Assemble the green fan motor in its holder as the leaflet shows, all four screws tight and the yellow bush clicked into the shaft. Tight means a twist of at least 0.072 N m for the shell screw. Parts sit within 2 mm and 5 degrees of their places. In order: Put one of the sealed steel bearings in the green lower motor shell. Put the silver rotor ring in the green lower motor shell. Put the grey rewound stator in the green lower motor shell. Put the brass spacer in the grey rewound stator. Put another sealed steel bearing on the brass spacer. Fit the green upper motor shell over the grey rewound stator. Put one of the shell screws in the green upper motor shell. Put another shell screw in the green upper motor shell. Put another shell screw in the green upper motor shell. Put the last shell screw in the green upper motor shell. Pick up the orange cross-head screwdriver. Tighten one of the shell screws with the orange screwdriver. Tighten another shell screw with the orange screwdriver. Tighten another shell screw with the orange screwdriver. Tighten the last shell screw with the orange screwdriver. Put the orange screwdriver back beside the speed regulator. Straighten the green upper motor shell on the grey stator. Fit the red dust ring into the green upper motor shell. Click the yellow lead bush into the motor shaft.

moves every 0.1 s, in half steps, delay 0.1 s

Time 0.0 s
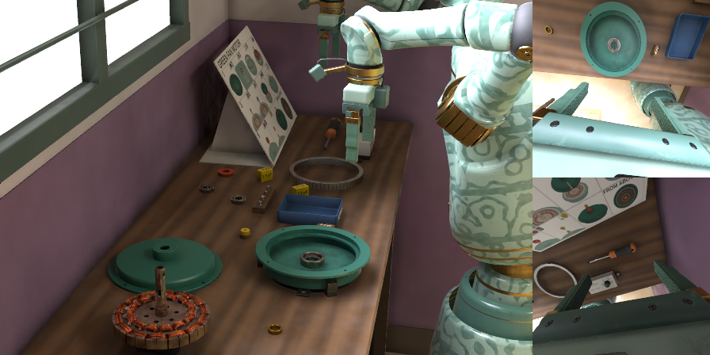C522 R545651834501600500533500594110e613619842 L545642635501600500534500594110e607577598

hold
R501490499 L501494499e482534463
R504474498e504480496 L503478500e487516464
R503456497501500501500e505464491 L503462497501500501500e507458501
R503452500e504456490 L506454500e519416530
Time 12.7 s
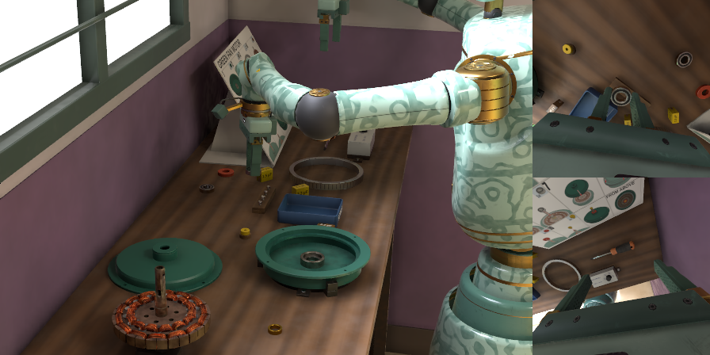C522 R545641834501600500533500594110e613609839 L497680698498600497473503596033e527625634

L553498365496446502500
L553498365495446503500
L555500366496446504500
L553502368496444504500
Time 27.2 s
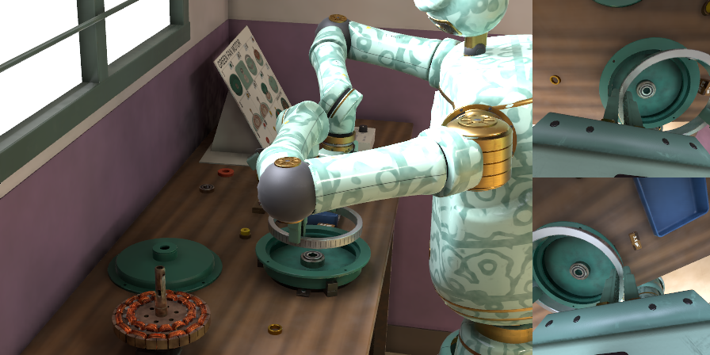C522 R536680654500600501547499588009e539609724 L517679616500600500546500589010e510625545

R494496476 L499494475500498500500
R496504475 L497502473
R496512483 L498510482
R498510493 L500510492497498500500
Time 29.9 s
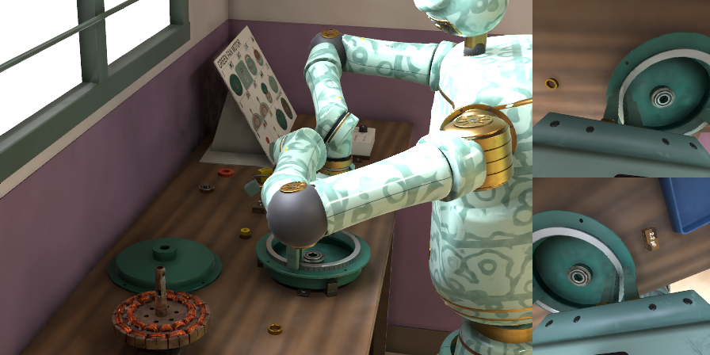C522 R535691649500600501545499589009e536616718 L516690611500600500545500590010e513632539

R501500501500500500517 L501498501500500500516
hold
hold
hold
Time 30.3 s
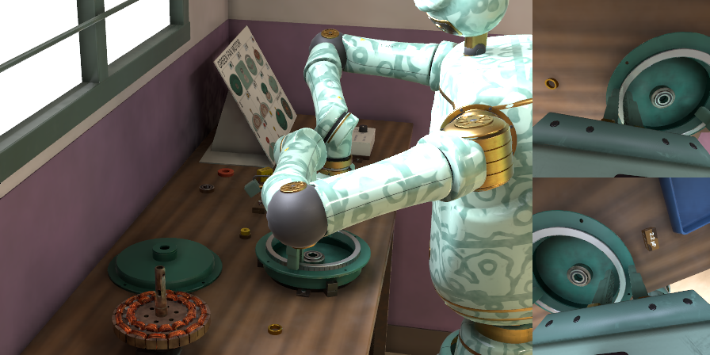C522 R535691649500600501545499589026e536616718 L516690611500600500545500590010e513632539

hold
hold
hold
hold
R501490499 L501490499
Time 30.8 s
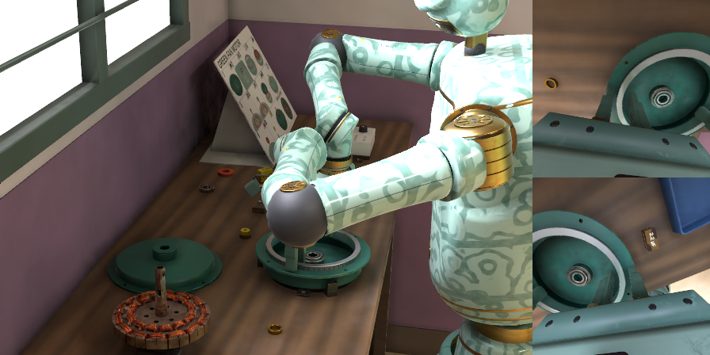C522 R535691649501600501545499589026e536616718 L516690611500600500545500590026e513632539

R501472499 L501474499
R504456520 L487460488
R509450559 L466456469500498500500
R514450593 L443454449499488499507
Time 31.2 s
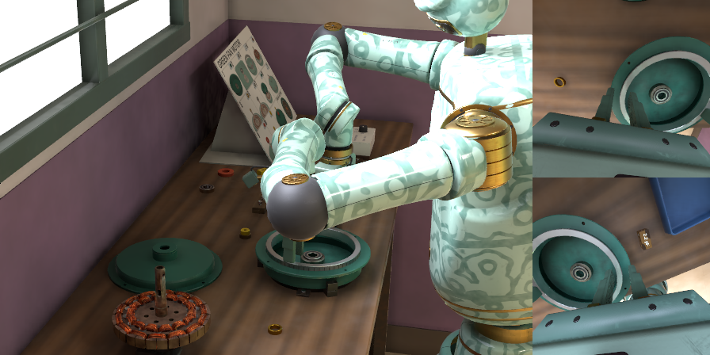C522 R535685652500600501545499589026e537612720 L514684609500600500545500589026e513628538

R517448614 L425450436500472500500
R518450621500500500500 L418452430500464500504e530476449
R519452624 L415454424499464501500
R519454626 L413456423497466500504
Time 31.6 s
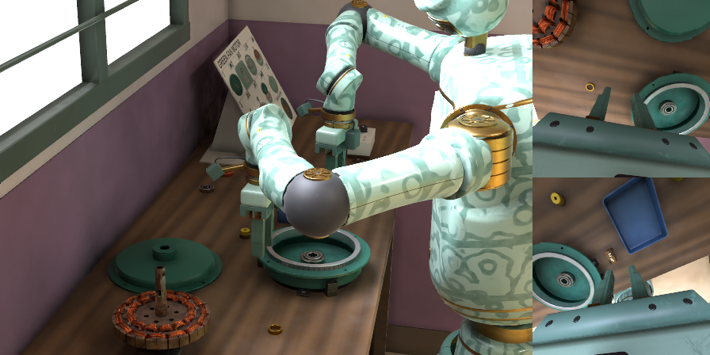C522 R538674676500600500545500589026e552604742 L499674595500600500526499597037e519622528

R517454625 L413456426499468501500
R520454625 L412456424499468501505
R519454624 L413458423499468501500
R518458615501500499500 L413462426499466501504
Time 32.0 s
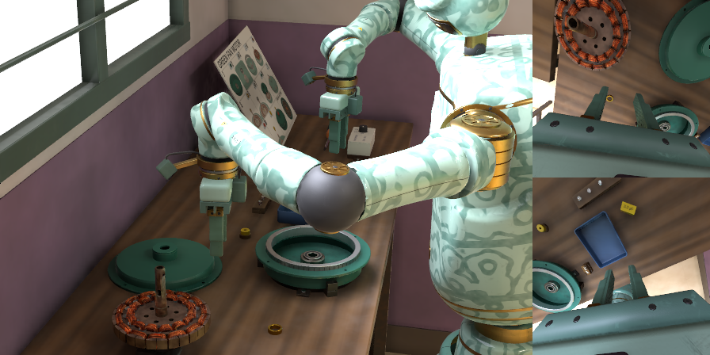C522 R541664701500600499545501589026e579601760 L480665579500600500503500600046e523618522

R516464597 L415468427499466501500
R511476566 L428480439499474501500
R505490531 L451498456
L472508475
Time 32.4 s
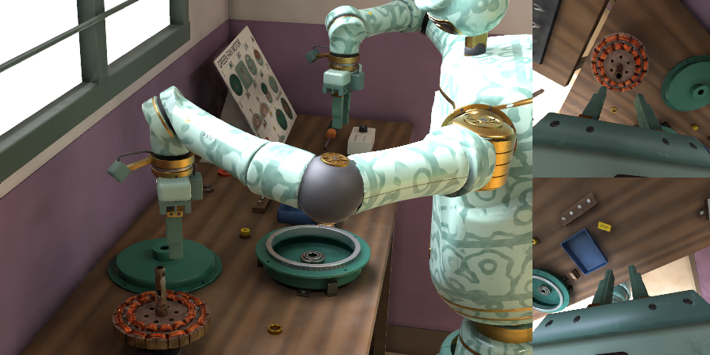C522 R543658719500600499545501589026e598605766 L465660565501600500482500598050e522615523

L487506491499500501500
R501498501500500500500
hold
hold
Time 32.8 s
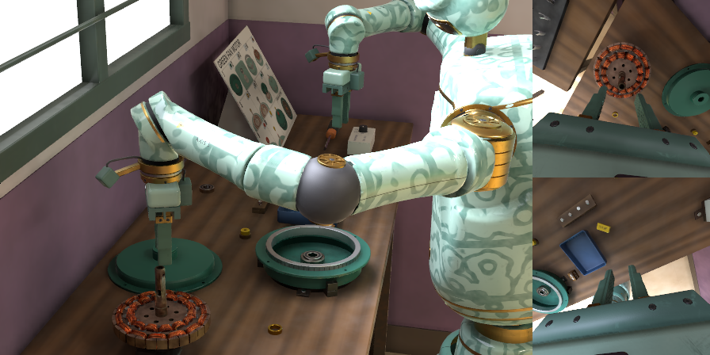C522 R543658719500600499545500589026e599605766 L462661563500600500482500598050e522616524

L501500499
hold
hold
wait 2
L496518499501500499500
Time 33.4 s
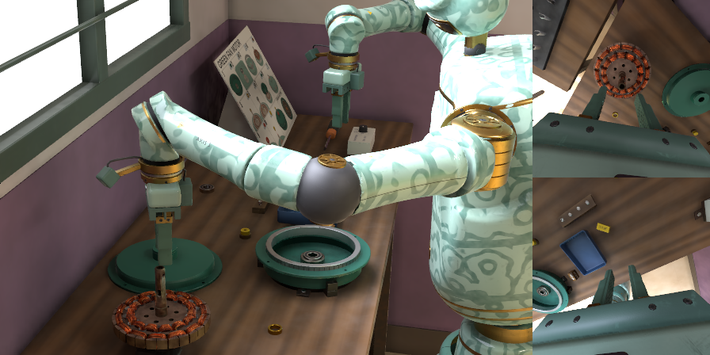C522 R543658719500600499545500589026e599605766 L462661563500600500482500598050e522616524

L491538498504502498500
L493556499
L499564499
L503558500
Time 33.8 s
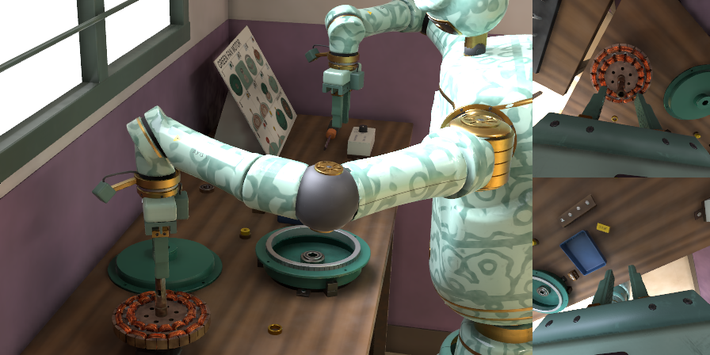C522 R543658719500600500545500589026e599605766 L460668563501600502483499598050e521619524

L501544501
L501532501
L501524501
L501514499
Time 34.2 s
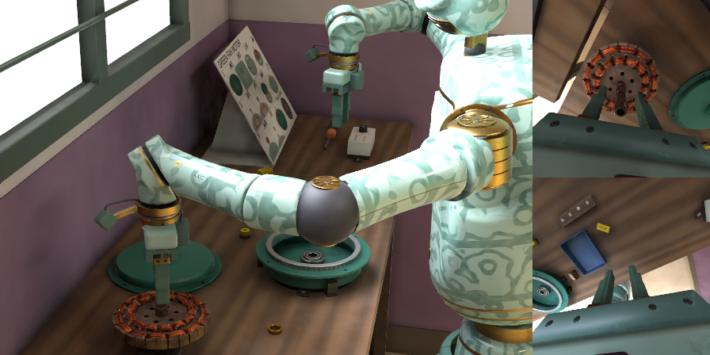C522 R543658719500600499545500589026e599605766 L461678563501600502483499598050e521624524

L501506499
hold
hold
L500498500500500500460
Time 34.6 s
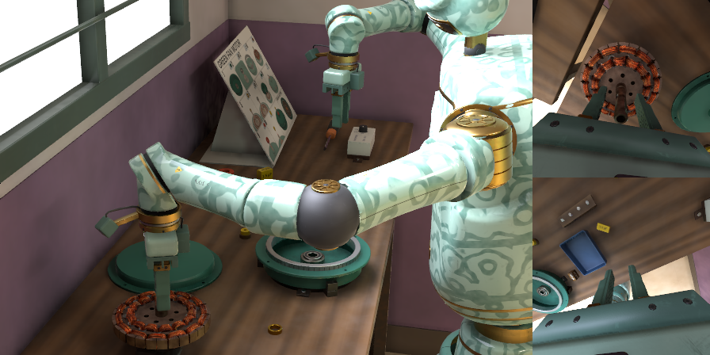C522 R543658719500600499545500589026e599605766 L461681563501600502483499598050e522625524

L500498500500500500460
L501500501500500500462
hold
hold
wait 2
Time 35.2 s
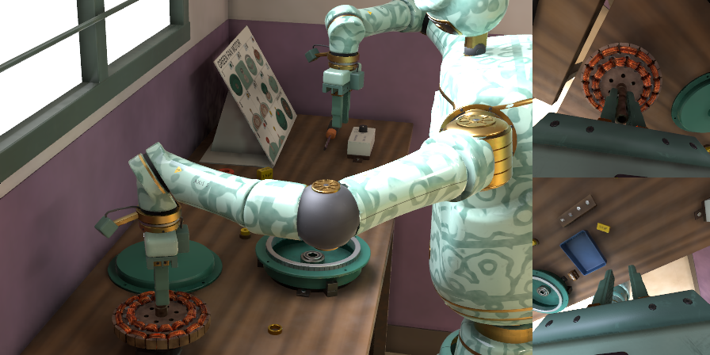C522 R543658719500600500545500589026e599605766 L461680562501600502482498598016e522625524

hold
L501490501
L501478501
L501460501
L500444503
L502440504
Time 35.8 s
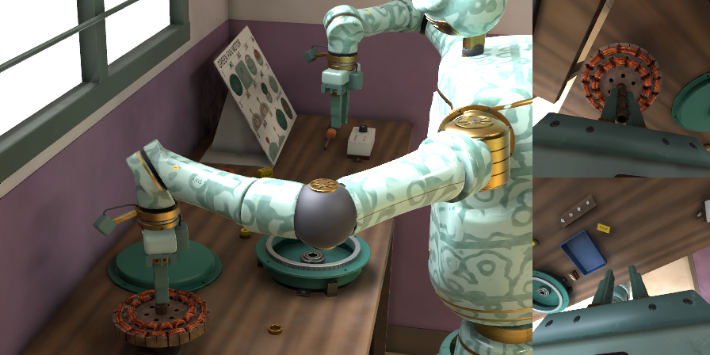C522 R543658719500600500545500589026e599605766 L461678562502600501483499598015e522624524

L500450503
L501452501
L501462501
hold
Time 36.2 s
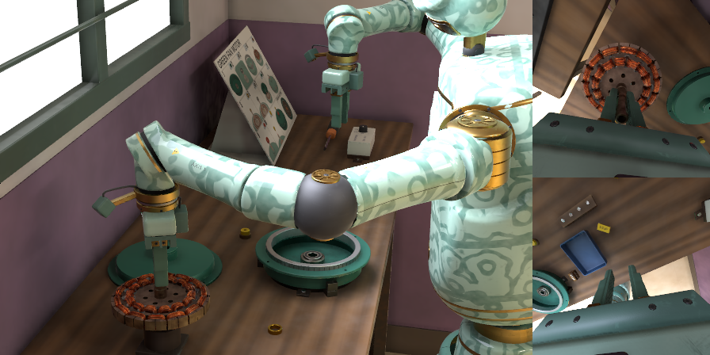C522 R543658719500600500545500589026e599605766 L461671562502600501483499598016e521621524

hold
hold
hold
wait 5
L504482501
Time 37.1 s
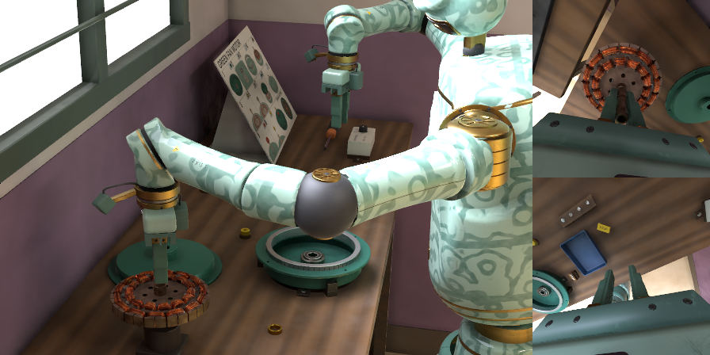C522 R543658719500600500545500589026e599605766 L460671563501600502483499598016e521621524

L504480501
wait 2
L504484501
L506484502
L510478506
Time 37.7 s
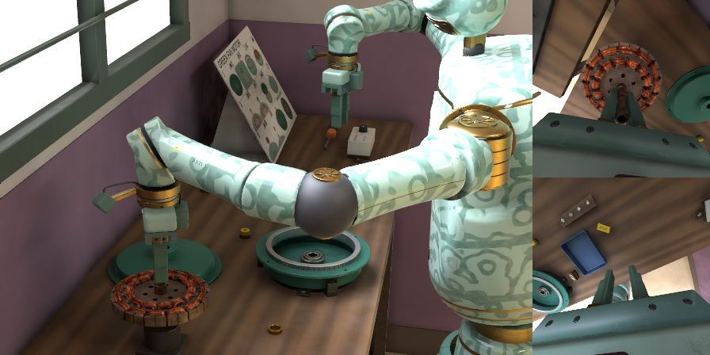C522 R543658719500600500545500589026e599605766 L461670563501600502483499598016e521620524

L515472513
L524470524
L536472535
L546472544
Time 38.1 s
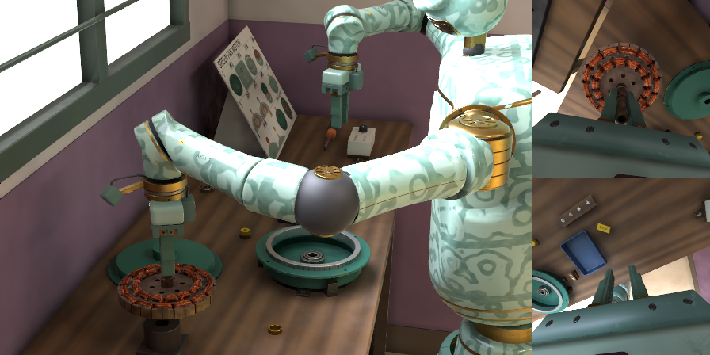C522 R543658719500600500545500589026e599605766 L464668566501600501482499598016e522619523

L554472551
L557476556
L559476557500500503500
L560478559
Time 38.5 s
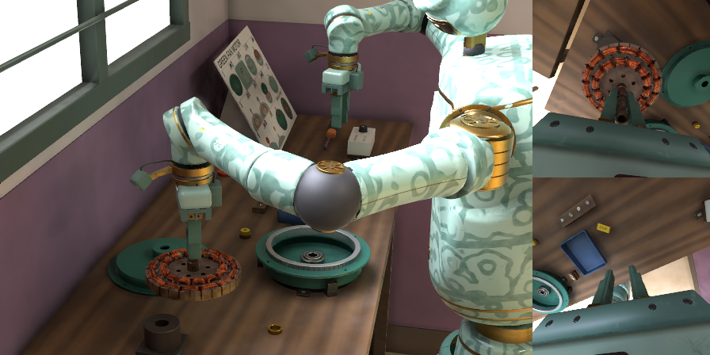C522 R543658719500600500545500589026e599605766 L474666577501600501482499598016e522617523

L561478557
L559478557
L559478557
L560480559
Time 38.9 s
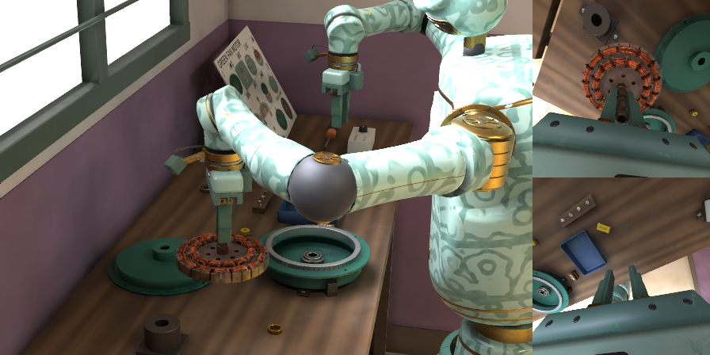C522 R543658719500600500545500589026e599605766 L486665589500600501482500598016e521615525

L560480559
L560480556
L558480555
L559480557e478490542
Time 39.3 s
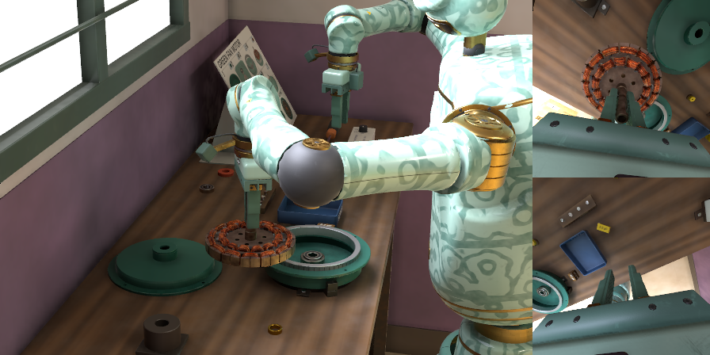C522 R543658719500600500545500589026e599605766 L498664601501600500482500598016e517612530

L559478557500502503500e477490549
L560480556e480482546
L560484556e481478555
L560486556500500500500e482474559
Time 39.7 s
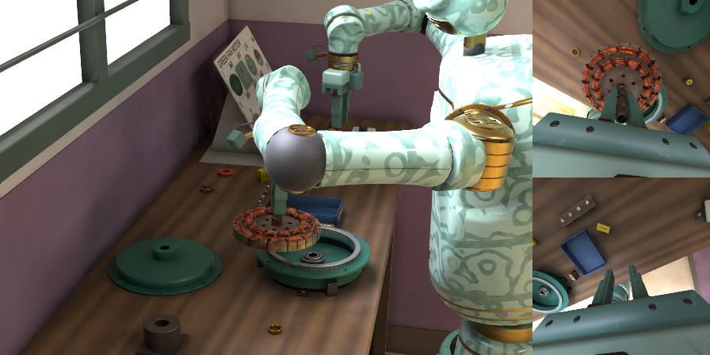C522 R543658719500600500545500589026e599605766 L510663613500600500482500598016e512611540

L559488557e483478565
L556494555e485480565
L552500549e488488564
L542508537e492494551
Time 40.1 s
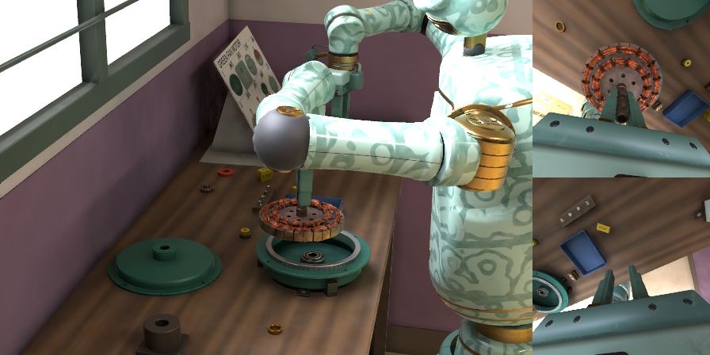C522 R543658719500600500545500589026e599605766 L521664625500600500482500598016e508608553

L530514527e494504537
L516522512e496514520
L507524504e498516511
L501520499e499516504
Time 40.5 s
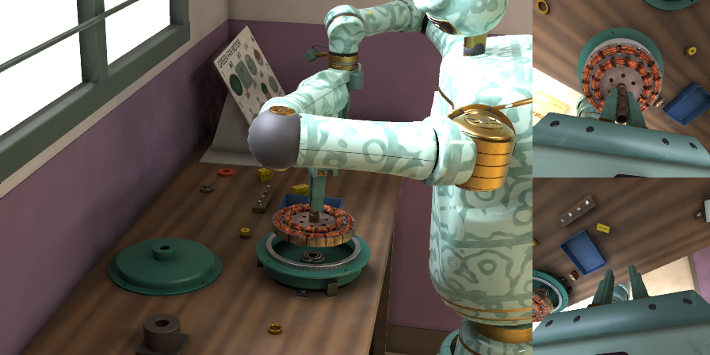C522 R543658719500600499545500589026e599605766 L526670630500600500482500598016e506611561

L501510499e499510501
L501500499e500502500
L501492499e501494501
L501486499e501490501
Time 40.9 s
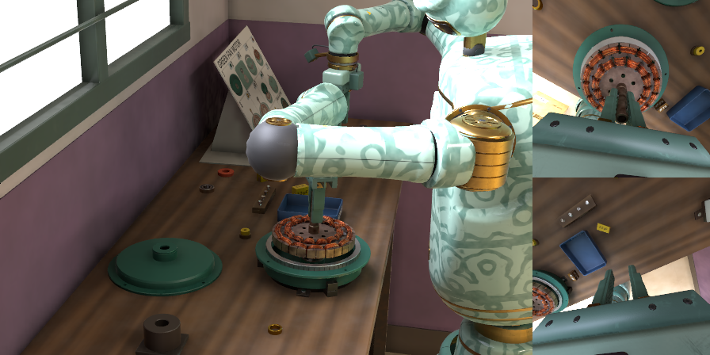C522 R543658719500600499545500589026e599605766 L526675630500600500482500598016e506615561

Le500490503
Le501490501
Le501490501
Le501490501
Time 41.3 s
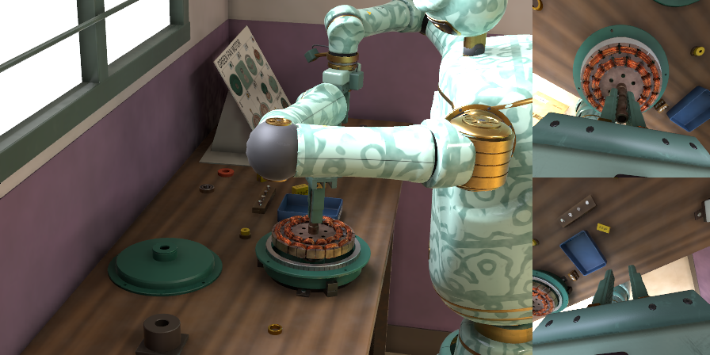C522 R543658719500600499545500589026e599605766 L526675630500600500482500598016e506615561

Le501488501
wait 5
L501486499
hold
hold
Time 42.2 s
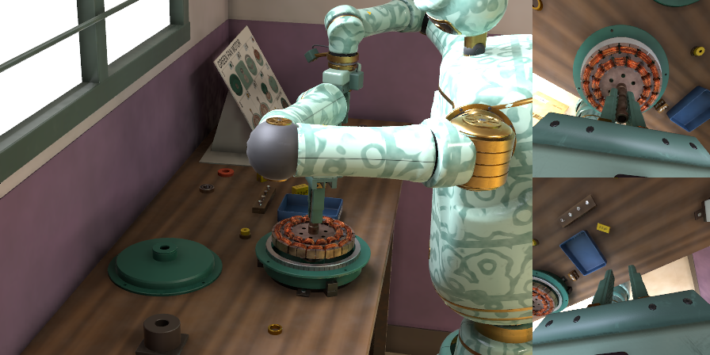C522 R543658719500600499545500589026e599605766 L526675630500600500482500598016e506615561

hold
L504490498
L504494498
L504496498499502501500
L504496498
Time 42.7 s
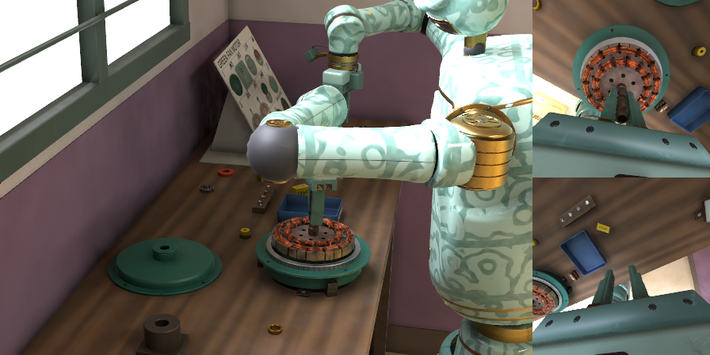C522 R543658719500600499545500589026e599605766 L526676630500600500482500598016e506616561

L503496500
L503494500
hold
hold
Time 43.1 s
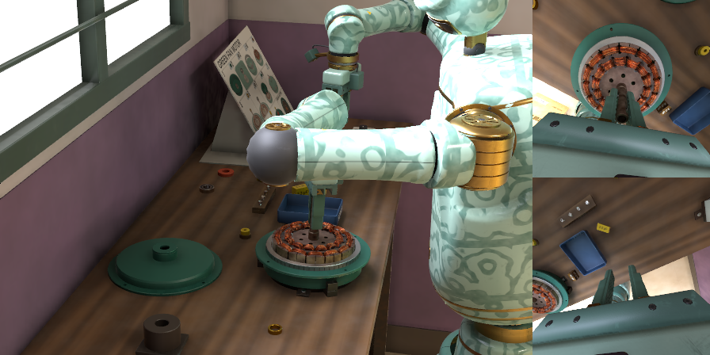C522 R543658719500600499545500589026e599605766 L526678630500600500483500599016e506617561

L503486497
hold
hold
hold
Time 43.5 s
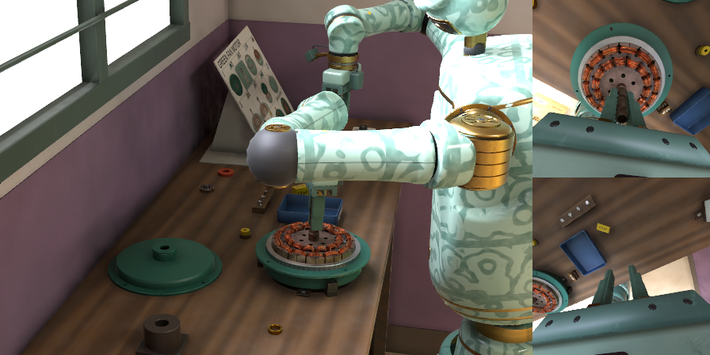C522 R543658719500600499545500589026e599605766 L526679630500600500483500599016e506618561

L503492500
L503500500
L501502499
L501498499
L501492499
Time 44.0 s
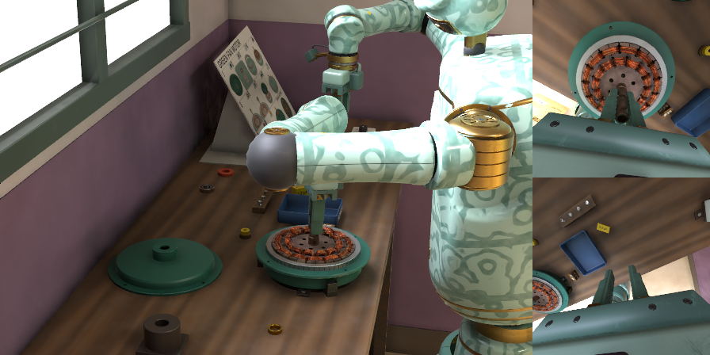C522 R543658719500600499545500589026e599605766 L526681630500600500483500599016e506619561

hold
hold
L501502499500500500524
hold
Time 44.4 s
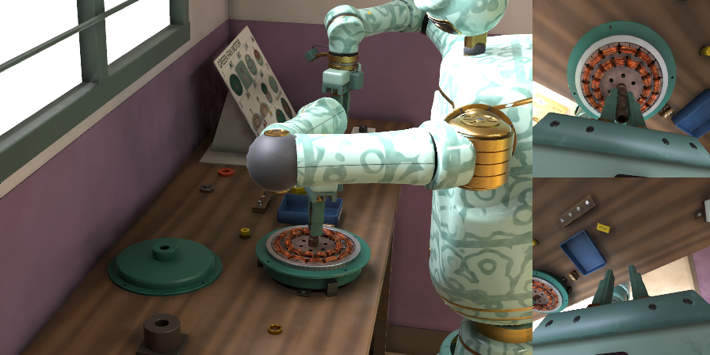C522 R543658719500600499545500589026e599605766 L526682630500600500483500599017e506620561

hold
hold
L503486500
L503460500
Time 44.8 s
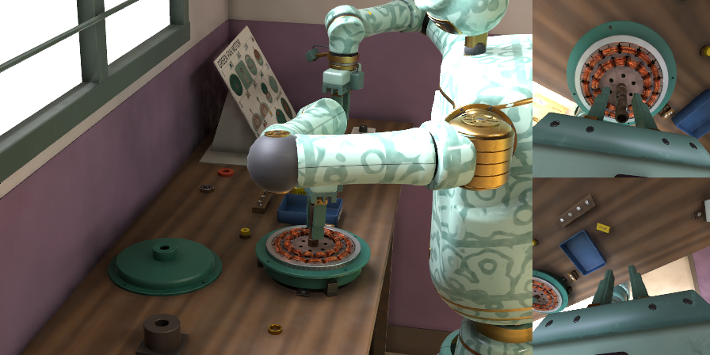C522 R543658719500600499545500589026e599605766 L526682630500600500483500599040e506620561

L501432499
L501412499
L498418487
L488444465500498500500
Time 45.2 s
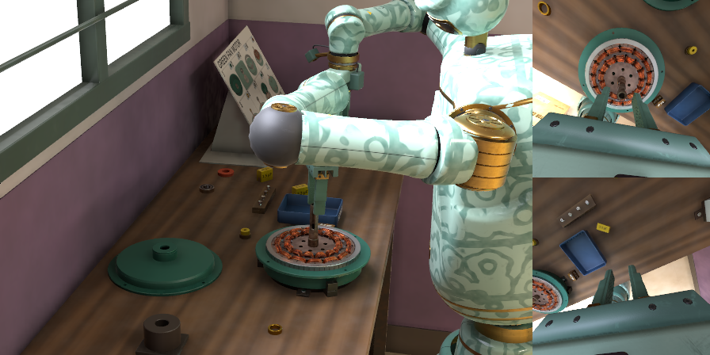C522 R543658719500600499545500589026e599605766 L526667630499600500483500599040e506609561

L476478436500492500500
L466510408500480500500e524518401
L461532393499472499500e533538385
L460544389499472499500e544544387
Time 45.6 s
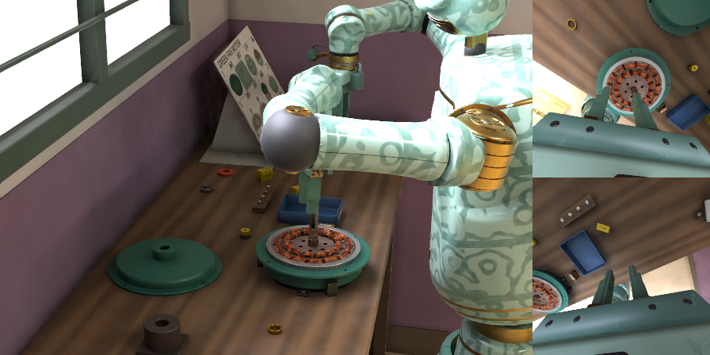C522 R543658719500600499545501589026e599605766 L521665615499600500474499597040e510606546

L460550392497474500500e553542392
L460554392499472501500e563544399
L460558395499474501503
L464560399499476499500
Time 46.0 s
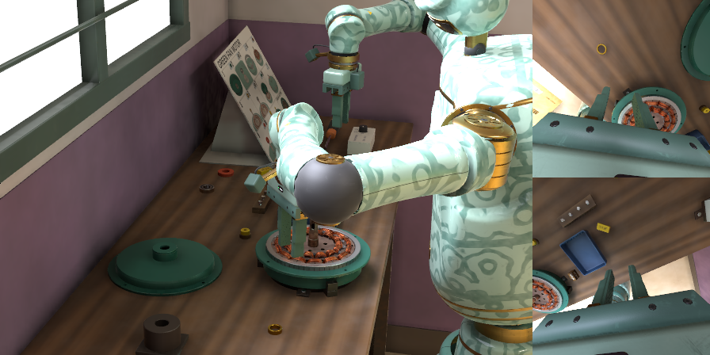C522 R543658719500600499545501589026e599605766 L513675592500600500455499589040e522615523

L470554417499482499500
L481544443
L490530469499498501500
L495514488
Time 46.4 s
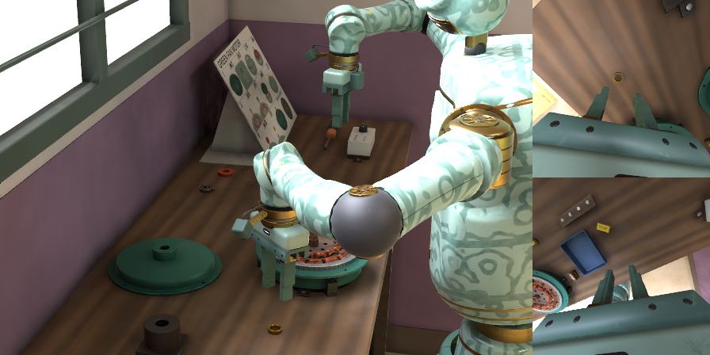C522 R543658719500600499545500589026e599605766 L507686577500600500446500584043e534622511

L498504496
hold
hold
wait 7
L500500500
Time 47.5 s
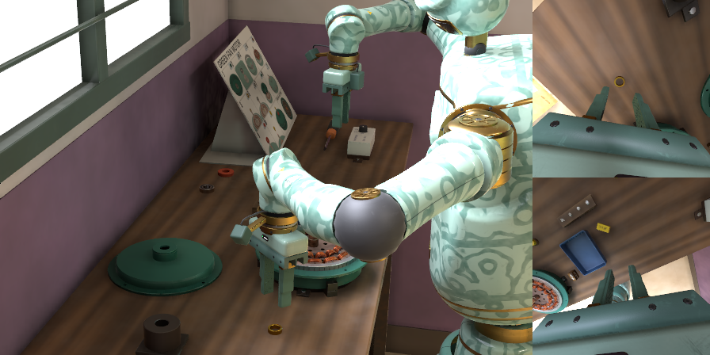C522 R543658719500600499545500589026e599605766 L507687576500600500446500584043e535622510

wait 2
L500498500
hold
L501502499
L502522494
L505542491
L504552493
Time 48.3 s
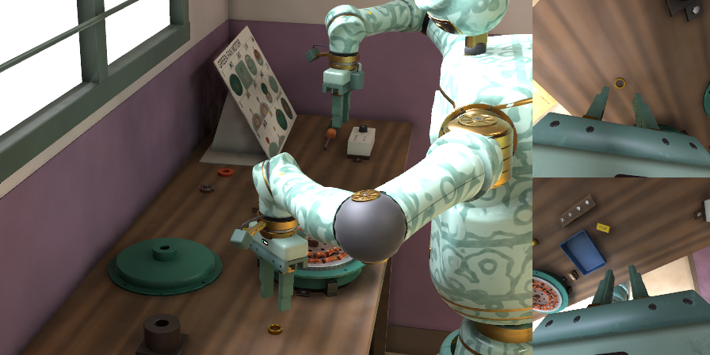C522 R543658719500600499545500589026e599605766 L507690575500600500446500584043e535623510

L503550497
L501540499
L500530500
L500518500
